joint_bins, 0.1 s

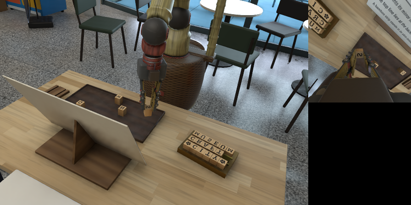R joints -12 11 33 86 -1 50 -26, 592 112 126, 0 -2 -100, 62 -79 1, 25. Torso joints 177. Base. Camera 1265 405 668, -75 -30 -59, -42 90 7

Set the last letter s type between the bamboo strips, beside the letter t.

118 133 126 122 128 131 124 0 128 128 128 128
